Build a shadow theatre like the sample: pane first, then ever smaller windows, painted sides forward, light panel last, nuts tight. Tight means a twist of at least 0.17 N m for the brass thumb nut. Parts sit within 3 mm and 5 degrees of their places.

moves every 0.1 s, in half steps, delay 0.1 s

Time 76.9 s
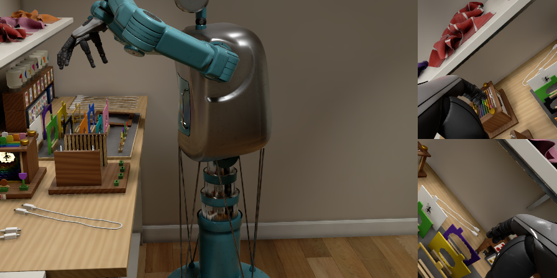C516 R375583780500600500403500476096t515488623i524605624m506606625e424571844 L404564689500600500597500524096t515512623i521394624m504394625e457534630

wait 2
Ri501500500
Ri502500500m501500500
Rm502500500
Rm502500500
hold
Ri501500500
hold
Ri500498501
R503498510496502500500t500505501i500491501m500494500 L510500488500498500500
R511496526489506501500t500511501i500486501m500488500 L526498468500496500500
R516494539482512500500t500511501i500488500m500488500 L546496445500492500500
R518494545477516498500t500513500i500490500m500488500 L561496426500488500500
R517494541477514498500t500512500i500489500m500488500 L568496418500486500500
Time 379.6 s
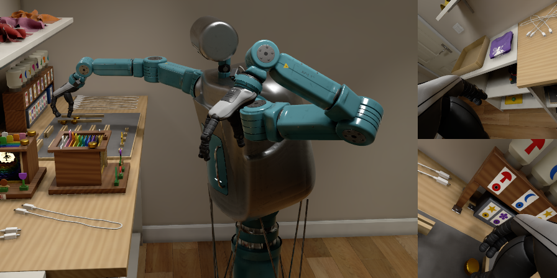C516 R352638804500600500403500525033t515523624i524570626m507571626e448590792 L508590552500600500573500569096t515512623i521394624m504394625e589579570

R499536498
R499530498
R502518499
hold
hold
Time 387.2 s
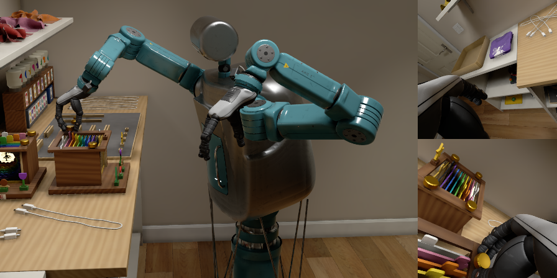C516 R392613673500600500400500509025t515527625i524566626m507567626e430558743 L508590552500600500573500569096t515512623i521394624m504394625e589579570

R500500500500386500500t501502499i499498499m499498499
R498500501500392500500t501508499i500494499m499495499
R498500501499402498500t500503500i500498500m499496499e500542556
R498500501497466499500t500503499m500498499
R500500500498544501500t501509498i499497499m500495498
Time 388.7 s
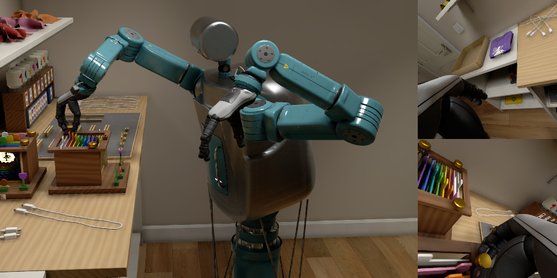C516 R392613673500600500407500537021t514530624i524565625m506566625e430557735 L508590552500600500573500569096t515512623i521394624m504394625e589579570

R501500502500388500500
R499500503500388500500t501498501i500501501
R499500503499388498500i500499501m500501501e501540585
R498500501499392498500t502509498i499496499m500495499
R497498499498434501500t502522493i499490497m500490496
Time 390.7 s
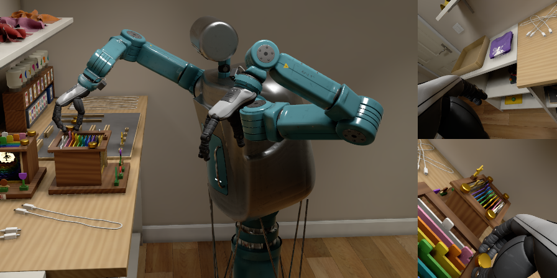C516 R392613673500600501407501464022t515529624i524566625m506567625e430562754 L508590552500600500573500569096t515512623i521394624m504394625e589579570

R498500501497408499500t501512497i499495499m500495498
R498500501497482499500t502520494i499492498m500492497e502506513
R500500500500558500500t501520494i499492498m500491497
R499498498501598502500t500518494
R499498498500610500500t499511497i499496499m500493498e503452418
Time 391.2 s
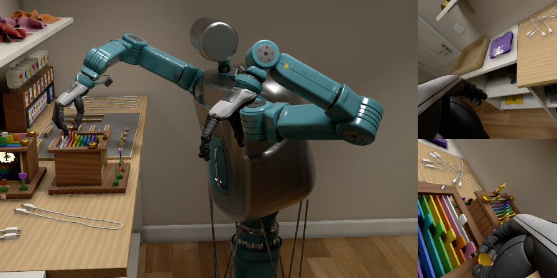C516 R392613673500600500403500475016t516533624i524563625m506565625e430563754 L508590552500600500573500569096t515512623i521394624m504394625e589579570

R499498498500614500500
R499498498501616502500
R499500498503614501500t500511497m499494498e506488389
R500500500500610500500t500509497i500497499m499495498
R500498500501576502500t500508497i500498499
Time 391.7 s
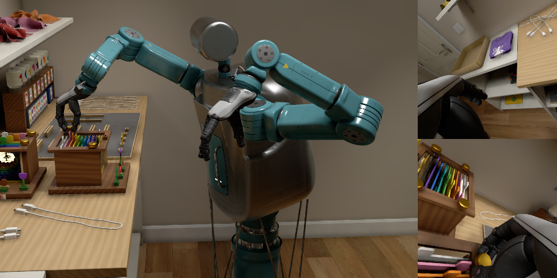C516 R392613673500600499423501564017t515532624i523563625m506565625e430557727 L508590551500600500573500569096t515512623i521394624m504394625e589579570

R503498501501532502500t500507498m500496499
Rt500506499i499498500
hold
Rt500506498i499497499
R501500502500496500500t500503499i500499499m500498499
R499500503500488500500t500499500i500500499m500500499
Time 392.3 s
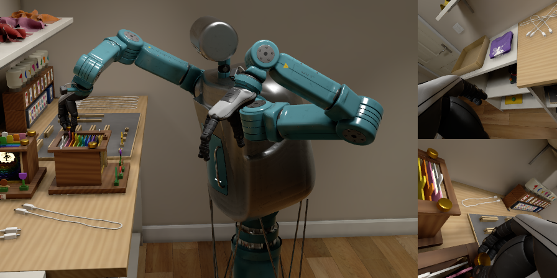C516 R392613673499600500433500574018t516532624i524564625m506565625e431558723 L508590551500600500573500569096t515512623i521394624m504394625e589579570

R499498503499456498500t500499500i500501500m500501500e499490537
R499498503499416498500t500498500i500502500m500502500
R501500502500394500500i500503500m500503500
R501500502500388500500i500502500m500501500e495514604
R500500500500388500500t499500499i500499500
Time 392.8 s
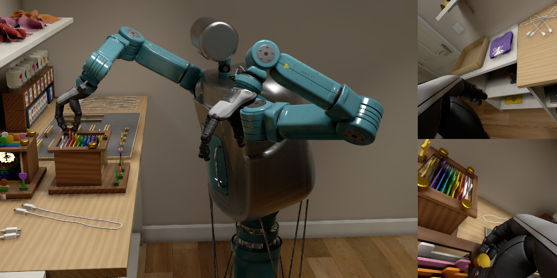C516 R392613673500600500402500522023t516529624i524567625m506568625e430558742 L508590552500600500573500569096t515512623i521394624m504394625e589579570

R500498500498388501500t499501500i500501501e501534598
R499500503497390499500t499499500i500497501m500496500
R499500503499394498500m500496500
R498500501498450501500t500503500i500499500m500499500
R499500498498532501500t501511497i499496498m500497498e503480485
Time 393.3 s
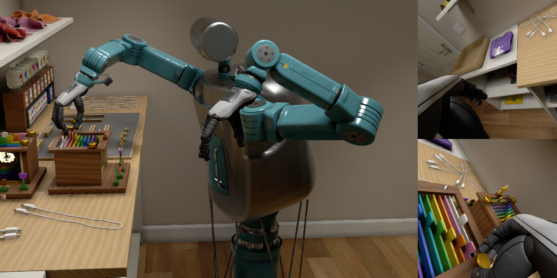C516 R392613674500600500425500434021t515529624i524565626m506565625e430568760 L508590552500600500573500569096t515512623i521394624m504394625e589579570

R503500496500586500500t501515496i499494498m500495498
R501498497500608500500t501511497i499495498m500496498
R499498498501614502500t502512496i499494498m500495498e503458409
R499498498501614502500t503514496i499493498m500494498
R499496498501614502500t502508498i499496499m500497499e506480389
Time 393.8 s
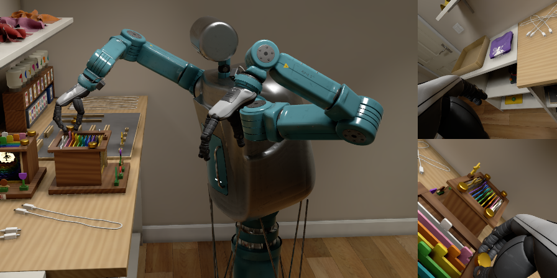C516 R392614673501600500400501509017t514532623i524564625m506564624e430557740 L508590552500600500573500569096t515512623i521394624m504394625e589579570

R497498499501614502500t500501500i500499500m500500501
R500498500501572502500t500499500i500501500m500501500
R500498500500486500500t500499500i500502500m500502500
R499498503500416500500t501499500i500502500e497494578
R501498502500390500500m500501500
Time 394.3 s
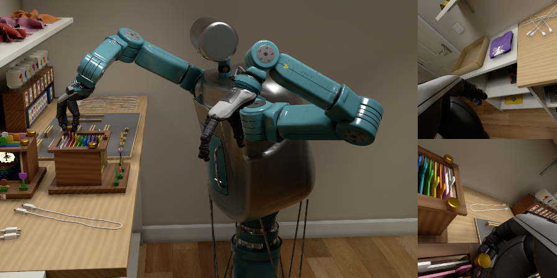C516 R392613673500600500409500541022t514529624i524566625m506566625e430557734 L508590552500600500573500569096t515512623i521394624m504394625e589579570

R501500502500386500500i499500500e498516606
R500502500500384500500i500499500
R498500501500386500500t500502500i500497500m500497500
R499500503499392498500t500499500e499546572
R498500501497420499500t501505499i500499500m500499500
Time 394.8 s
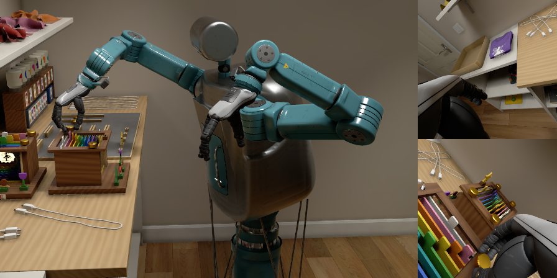C516 R392613673500600501412501452021t515529624i524565625m506565625e430565758 L508590552500600500573500569096t515512623i521394624m504394625e589579570

R499500498498496501500t502515496i499496499m500496498
R502500499500568500500t502522492i499492497m500493496
R501500497500602500500t502519493m500493497e504452437
R498498496498612501500t503517494i499491497
R498498496501616502500t503516495m500493498
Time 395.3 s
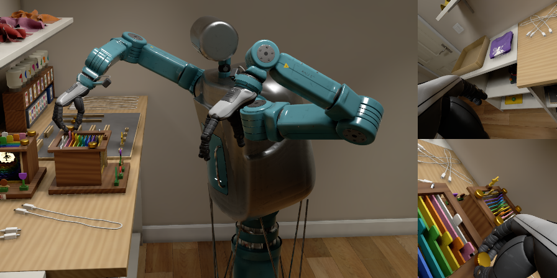C516 R392613673501600500402501479016t514533623i524564624m506564624e430559748 L508590552500600500573500569096t515512623i521394624m504394625e589579570

R499498498501616502500t503512497i499494499m500495499e504476390
R499498498501616502500t501504499i500498500m500498500
R499498498501600502500t500500499i500501500m500501500e509498403
R499498498501522502500t500499499i500502499m500502499
R498498501501440502500
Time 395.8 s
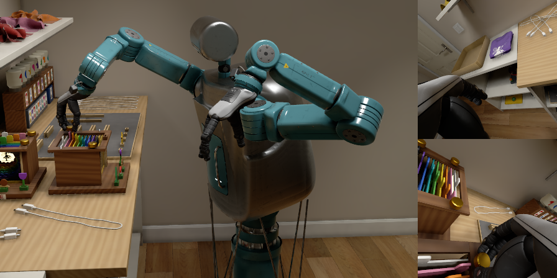C516 R392613673500600500422500562020t513530623i524565625m506565624e431557727 L508591551500600500573500569096t515512623i521394624m504394625e589579570

R500498504500396500500t501500500i500501500e494502598
R501500502500388500500
R500500500500386500500i500499500e498526606
R498502501499386498500t501497501i500500501m500503502
R498500501499390498500i500498501
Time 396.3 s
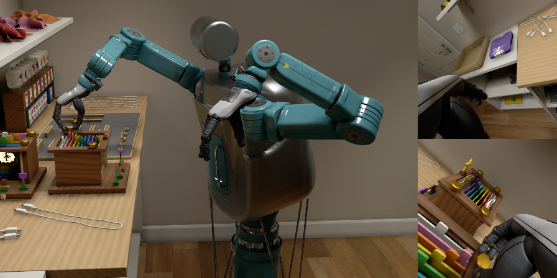C516 R392613673500600501405501467022t514529623i524566625m506566624e430562753 L508590552500600500573500569096t515512623i521394624m504394625e589579570

R499500503498400501500i500498501e497546555
R498500501498466501500t501503500i500499500m500498500
R498500501500546500500t502516496i499494498m500492497e503474476
R501500497500594500500t500503500i500499500m500495500
R501500497500610500500t501507498i499494499m500497499
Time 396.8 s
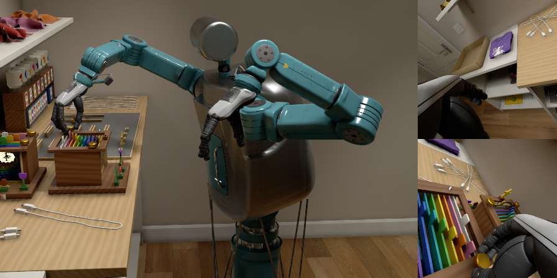C516 R392613673500600500407501462018t515531624i524564625m506565625e431562755 L508590552500600500573500569096t515512623i521394624m504394625e589579570

R499498498500614500500t503517494i498490497m500493497e503460404
R500500500501614502500t503520493i498489496m499491496
R500498500501614502500t502516494i498491497m499494497e507482391
R500498500500614500500t502515496m500493498
R500498500501584502500t502514496m500495498
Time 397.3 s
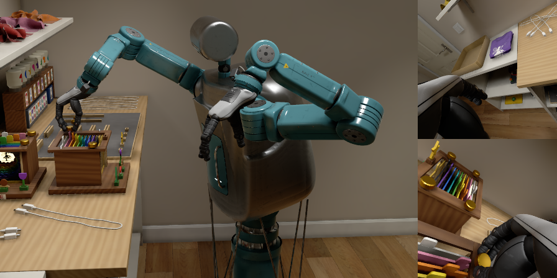C516 R392613673501600499415501553016t515532623i524562625m506564624e431557728 L508590551500600500573500569096t515512623i521394624m504394625e589579570

R503498501503538501500t502513497i499492498
R503498501t502512496m500495498
R501498502500500500500t501510497i499493498m500496499
Rt501508497i499494498m500497499
R501498502500496500500t500504499i499497499m500499499
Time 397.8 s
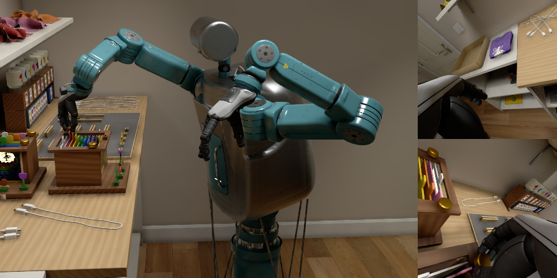C516 R392613673500600500433500574016t515532624i524563625m506564625e431557723 L508590552500600500573500569096t515512623i521394624m504394625e589579570

R500500500500492500500t500501500i500501500m500500499
R500500500500466500500t500499500m500501500
R501500502499424498500t500499500i500502500m500502500e498488571
R501500502499398498500t500498500i500502500m500502500
R501500502500390500500t500498500i500503500m500502500
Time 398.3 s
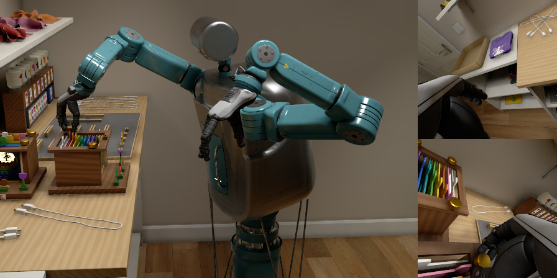C516 R392613673500600500410500544021t516529624i524564625m506566624e431556736 L508590552500600500573500569096t515512623i521394624m504394625e589579570

R500500500498388501500m500501500e498522605
R498500501499388498500i499499500m500501501
R499498503499392498500t500503500i499496500m500497501
R499500503497396499500e499546568
R498500501498436501500t500500501i500499500m500498500
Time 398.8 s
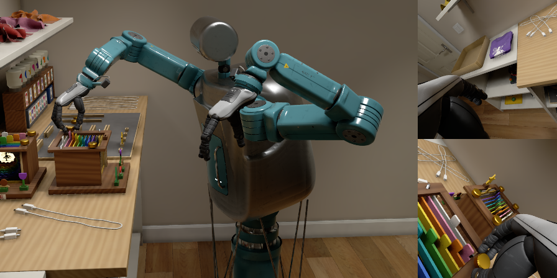C516 R392613673500600501415501447021t516529624i524565626m506566625e431565759 L508590552500600500573500569096t515512623i521394624m504394625e589579570

R499500498498516501500t500505499i500496499m500498499
R501500497499578498500t501513496i499493498m500496498
R501500497500606500500t501515495i499492497m500495497e502454429
R499500498500612500500i499492498m500494498
R499498498501614502500t503512497m500495499e504464394
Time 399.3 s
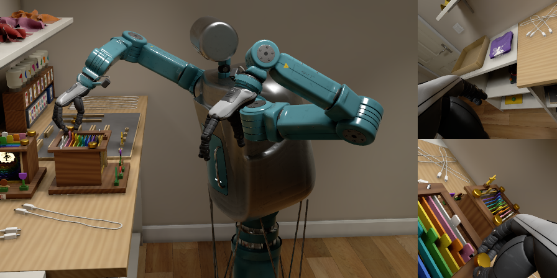C516 R392614673501600500400501494017t514532624i524563625m506563624e430559747 L508590552500600500573500569096t515512623i521394624m504394625e589579570

R499498498501616502500t502508498i499495499m500497499
R499498498501616502500t501502500i500499500m500500499e506494389
R500498500502588499500t500500499i500501500m500501500
R500498500502504499500t500499500i500502500m500502500
R501500502500426500500t501499500i500503500m500502500e500490565
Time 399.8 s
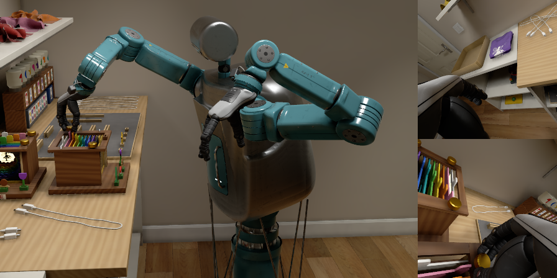C516 R392613673501600500424500565019t513530624i524564626m506565625e431557728 L508590551500600500573500569096t515512623i521394624m504394625e589579570

R502500504498392501500t501499500
R501500502500386500500
R500500500500386500500m500499500
R500500500500388500500t501502501i500496500m500498501e501536594
R498500501499392498500t502505499i499496499m500499500
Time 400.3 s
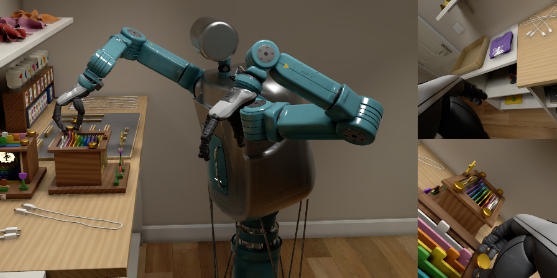C516 R392613673500600501407500464022t514529624i524566626m506565625e431561754 L508590552500600500573500569096t515512623i521394624m504394625e589579570

R498500501497408499500t502515496i498492498m500495498
R498500501498480501500t502521492i498490496m500491496
R500500500500558500500t501517494i499492497m500493497e502472470
R499500498502600499500t500516495i499492498
R497498499500612500500t500515495e504452415
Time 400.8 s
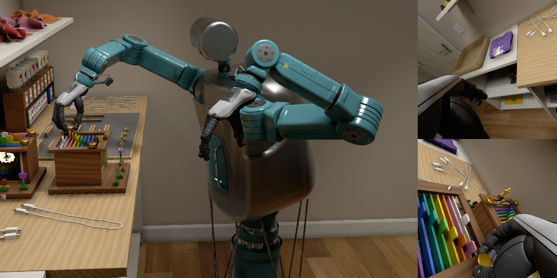C516 R392614673501600500410501457016t515533623i524563625m506564624e431562754 L509590552500600500573500569096t515512623i521394624m504394625e589579570

R497498499501614502500t501514496i499493498
R500498500501614502500t501512496i499495498m500495498
R500498500501614502500t500505498i500498499m500498499e508486393
R500498500500608500500t500500499i500501500m500501500
R501498502500538500500t500499500i500501500m500501500
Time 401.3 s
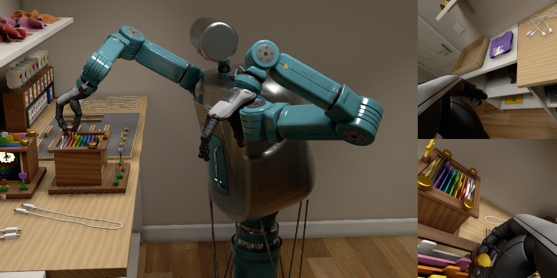C516 R392613673500600500423501564018t515531623i524563625m507565624e431556727 L508590551500600500573500569096t515512623i521394624m504394625e589579570

R501500502500450500500t500499500i500502500m500502500e499494546
R500498504500398500500t500498500i500502500
R501500502500386500500
R500500500500384500500m500499500e497524607
R500500500498386501500t500499501m500500501
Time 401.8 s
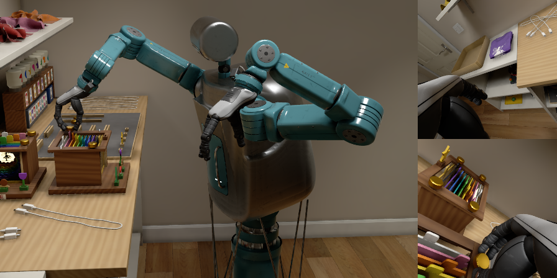C516 R392613673501600500400501503023t515528623i524566625m507567624e431558747 L508590552500600500573500569096t515512623i521394624m504394625e589579570

R501500502498388501500i500497500m500497501
R501502502498392501500t500498501m500496501e496550563
R497500499498448501500t501507499i499497500m500497499
R500500500497530499500t502518495i498493498m499493497
R504500498500586500500t503524491i498490496m499491495e505456453
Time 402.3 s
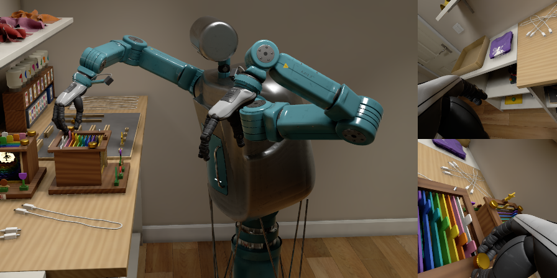C516 R392613673500600500418500443018t515531624i524564625m506563625e431565759 L508590552500600500573500569096t515512623i521394624m504394625e589579570

R501498497500608500500t502518494i499491497m499493497
R499498498500614500500i499490497m500492497e503458404
R499498498501614502500t502515496
R499496498501614502500t502514496i498492498m500493498e508478388
R499498498501614502500t502513496i498493498m500495498
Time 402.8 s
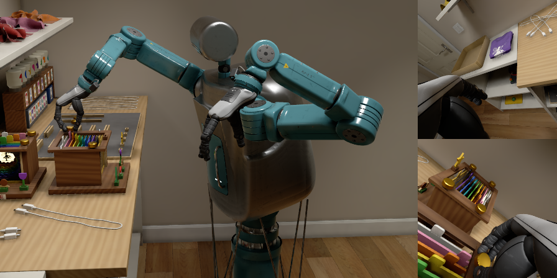C516 R392614673500600500408501539016t514532624i524562625m506563624e431556735 L508590552500600500573500569096t515512623i521394624m504394625e589579570

R502498499501594502500t502511497i499494499m500496499
R502498499500550500500t502510497i499496499
Rt502508498m500497499
Rt502505499i499497499m500498499
Rt501503499i499498499
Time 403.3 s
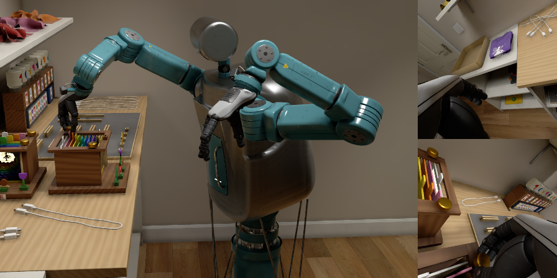C516 R392613673500600499433500574017t515531624i524564625m506563625e431557723 L508590552500600500573500569096t515512623i521394624m504394625e589579570

R500498500502498499500t501502500i500498500m500499500
R500498500502494499500t500501500i500499500m500499500
R500500500500472500500t499500500i500501500m500501500
R500500500498432501500t500499500m500501500e498488562
R500500500498402501500t500498500i500502500m500502500
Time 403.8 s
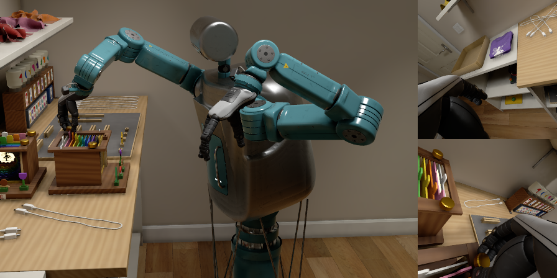C516 R392613673500600500422500563020t515530624i524565625m506565625e431556729 L508590551500600500573500569096t515512623i521394624m504394625e589579570

R501500502500392500500t500498500i500503500m500502500
R499500503499390498500t500498500e497520607
R499500503499390498500
R501500502500392500500t501501500i500499500m501500500
R498502501500394500500t501508498i499496499m500497499e497548569
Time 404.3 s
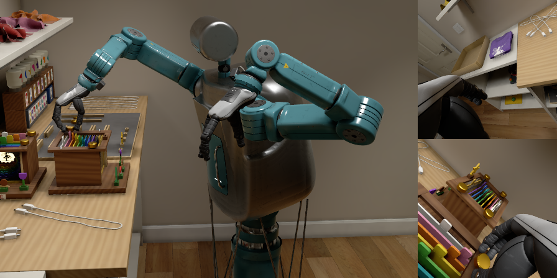C516 R392613673500600501409500459025t515527624i524567625m506567625e431562755 L508590552500600500573500569096t515512623i521394624m504394625e589579570

R496500502498422501500t500503500i500497500m500497500
R498500501497500499500t500504499m500498499
R499500498499570498500t501513497i499495499m500495498e504464464
R501500497502602499500t502521493i498490497m500491496
R501500497500612500500t503519494i499492497m500492497
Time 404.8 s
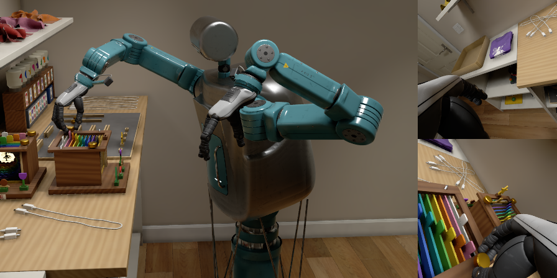C516 R392614673501600500405501469017t514532624i523564625m506564624e431560753 L509590552500600500573500569096t515512623i521394624m504394625e589579570

R499498498500616500500i499491497e504462394
R499498498501616502500t503512496i499494498m499495498
R499498498503616501500t501504499i499498500m500498500
R499498498503600501500t500499500i500501500m500501500e507502404
R500498500500522500500i500502500m500502500
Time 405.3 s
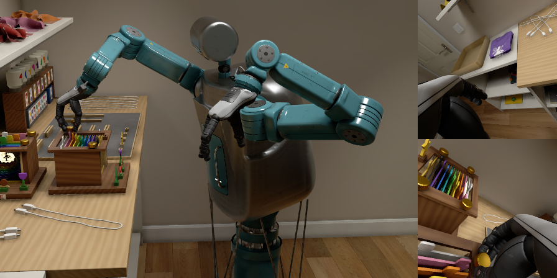C516 R392613673500600500423500564019t513531624i523564625m506564625e431556727 L508590551500600500573500569096t515512623i521394624m504394625e589579570

R500500500500438500500t501499500i500503500m500502500
R499500503500396500500m500501500e496500597
R499500503500388500500t500499500m500501500
R501500502500386500500i500499500
R501500502500386500500t501500500m500498500e499536595
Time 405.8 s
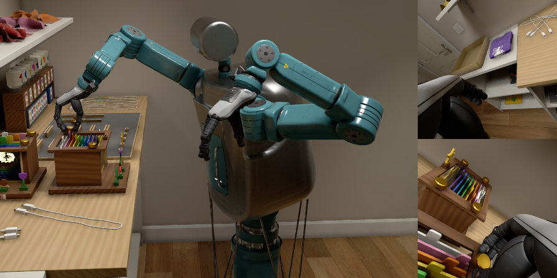C516 R392613673500600500400500498023t514529624i523567625m506566625e431559748 L508590551500600500573500569096t515512623i521394624m504394625e589579570

R499500503500390500500t501500500i500496500m500496500
R498500501497400499500t501503500i501500500m500500501
R497500499497466499500t501511497i500496499m500497498
R500500500500546500500t502520494i499493498m500493497e504474478
R501500497503594501500t502520493i499492498
